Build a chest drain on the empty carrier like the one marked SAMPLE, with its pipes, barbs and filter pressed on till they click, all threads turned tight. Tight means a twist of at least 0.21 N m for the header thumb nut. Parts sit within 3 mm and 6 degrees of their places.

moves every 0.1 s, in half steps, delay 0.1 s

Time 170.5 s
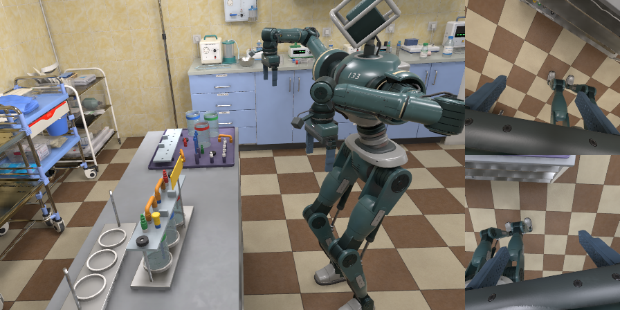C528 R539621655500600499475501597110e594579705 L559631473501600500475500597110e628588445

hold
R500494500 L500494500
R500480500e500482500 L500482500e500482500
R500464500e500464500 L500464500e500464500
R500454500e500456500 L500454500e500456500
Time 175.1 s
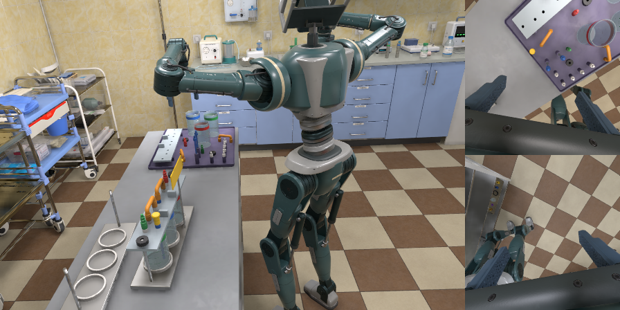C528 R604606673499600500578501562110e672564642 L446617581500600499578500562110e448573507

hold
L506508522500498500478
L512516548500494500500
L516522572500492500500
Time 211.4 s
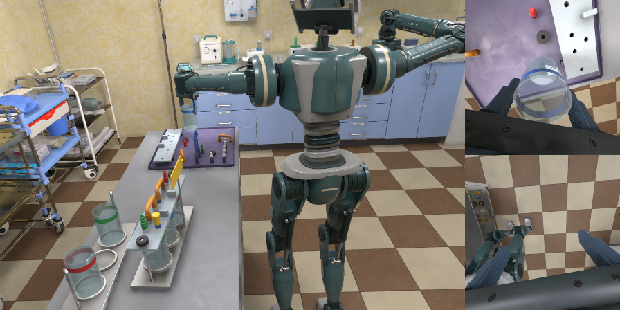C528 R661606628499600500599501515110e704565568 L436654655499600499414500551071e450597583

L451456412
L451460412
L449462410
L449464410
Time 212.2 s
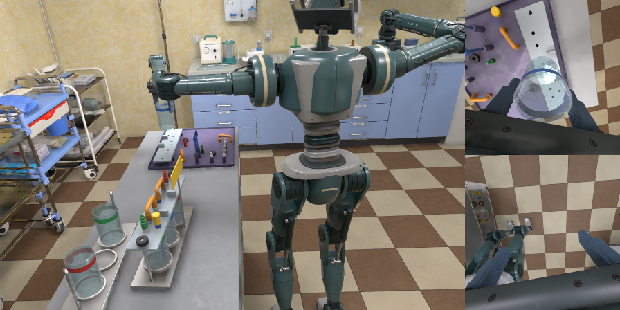C528 R660606628499600500599501515110e704565568 L414637615499600499414500551071e440589547

L449468408
L449470408
L447470408
L447470408500500500500
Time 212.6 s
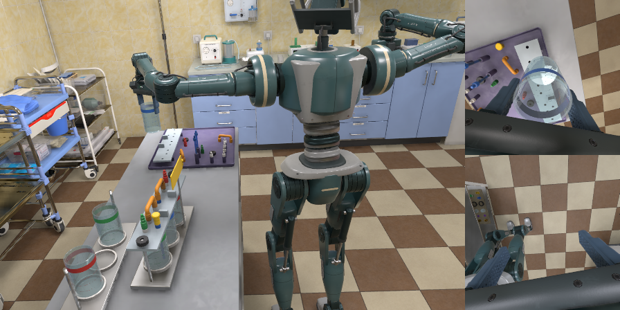C528 R660606628499600500599501515110e704565568 L402629592500600499414500551071e441586530

L449472408e508502458
L449474408
L447474408500500500500
L447476406
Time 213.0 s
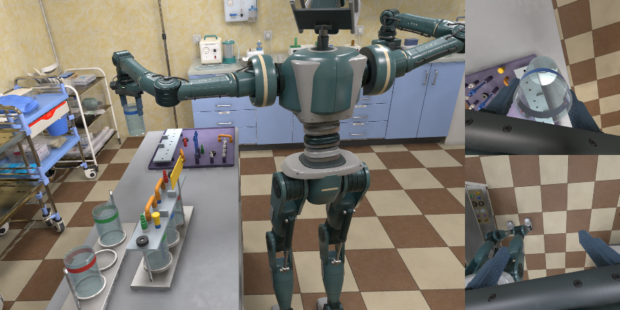C528 R660606628499600500599501515110e704565568 L392623575500600500414500551071e443587524

L447478404
L447484406
L447490406
L453502418
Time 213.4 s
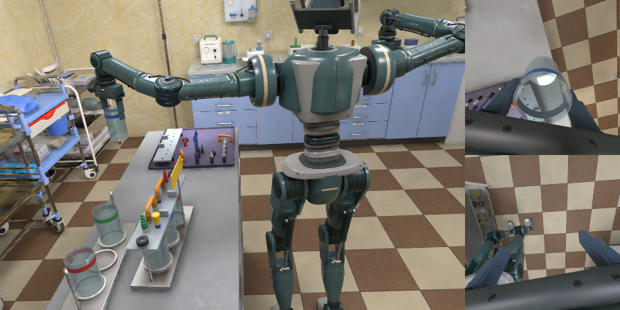C528 R660606628499600500599501515110e704565568 L380619554500600500414500551071e444585521

L468518442
L480520468
L492510488
hold
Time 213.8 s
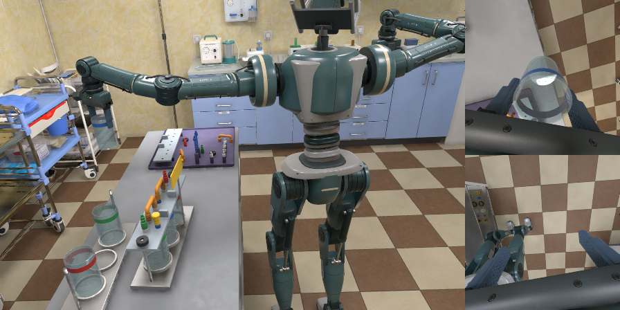C528 R660606628499600500599501515110e704565568 L374622542500600500414500551071e444585522

hold
hold
B498501504
B494502515
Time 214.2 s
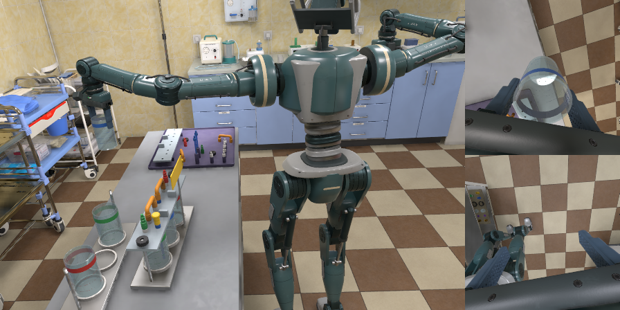C528 R660606628499600500599501516110e704565568 L374622542500600499414500551071e444585521

B489503530
B483503545
B478504557
B475505565
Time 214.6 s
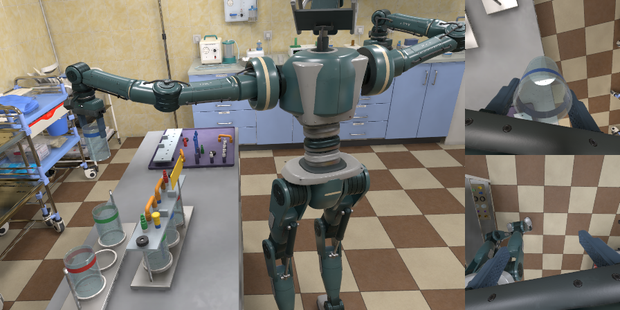C528 R651606630499600500597501526110e701565574 L375622516500600499409500542071e446585506

B474506569
B474505569
B475505565
B478504557
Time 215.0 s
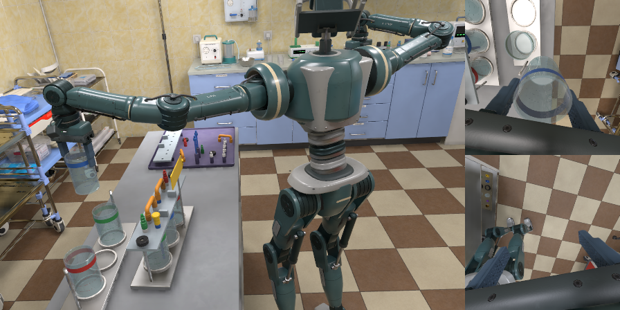C528 R631606632499600500589501545110e692565588 L385622462500600500402500522071e456585469

B483504546
B488503532
B494501516
hold
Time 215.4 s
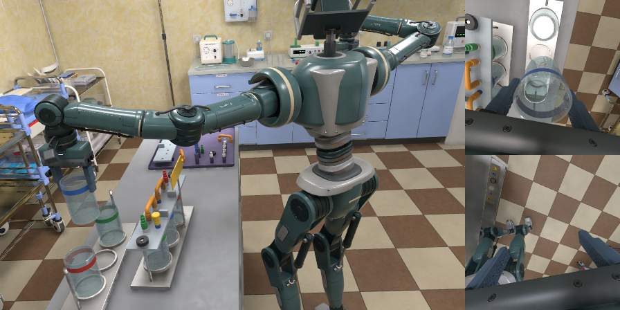C528 R619606631499600500583501556110e684565596 L396622432500600500400500510071e468585444

hold
hold
hold
hold
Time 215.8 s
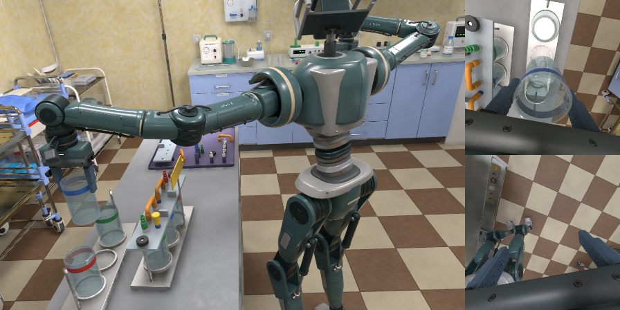C528 R619606632499600500583501556110e684565596 L396622432500600500400500510071e468585443

hold
hold
L502524500500498500500
L504552498500496500500
L506576498500492500500
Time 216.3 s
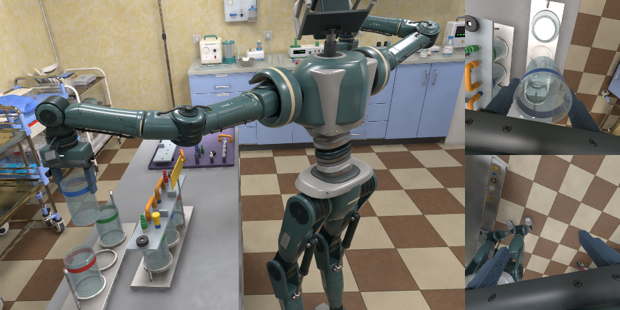C528 R619606631499600500583501556110e684565596 L397624432500600499400500509071e469585442

L506590498500490500500
L506596498500490500500
Re500500500 L506592498500492500500e506520496
L504574498500494500500
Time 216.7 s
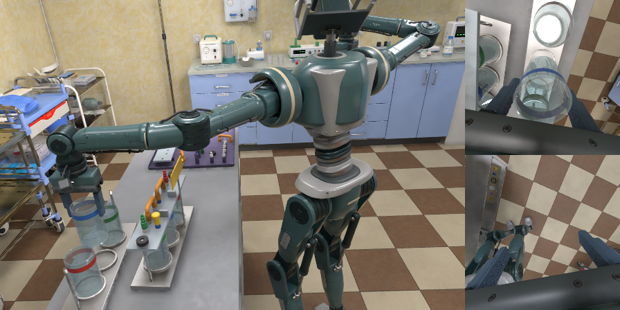C528 R619606631499600500583501556110e684565596 L398643431500600499400500503071e472587439

L502552500
L502526500
hold
hold
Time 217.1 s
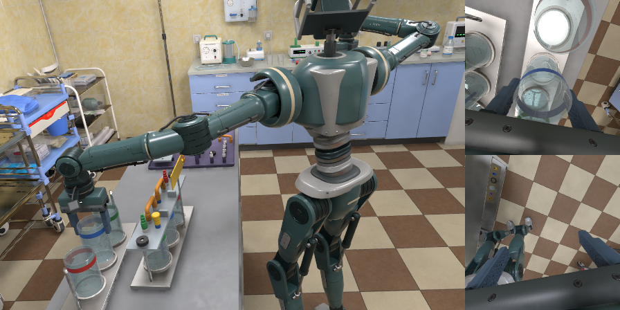C528 R619606631499600500583501556110e684565596 L399656431501600499400501500071e472590439

hold
L500500500
L500504500
L498508502
L498510502
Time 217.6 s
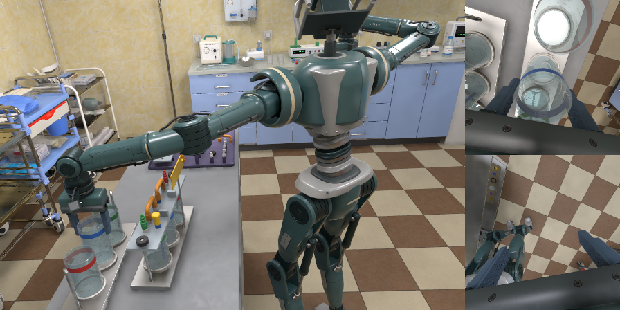C528 R619606631499600500583501556110e684565596 L399656431500600499400500500071e472590440

L498510502
L498510502
L500510502
L500510502
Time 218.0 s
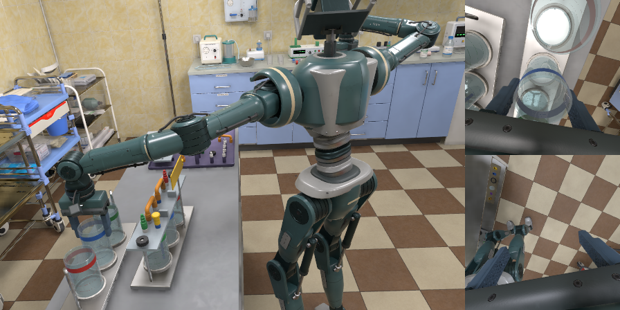C528 R619606631499600500583501556110e684565596 L398659431501600499400501500071e471590440

L500510500
L500510500
L500510500
L500510500
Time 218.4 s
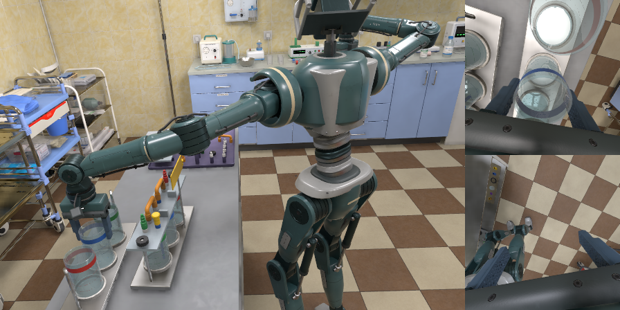C528 R619606631499600500583501556110e684565596 L398661432500600499400501500071e471590440

L500508500
hold
L500500500
hold
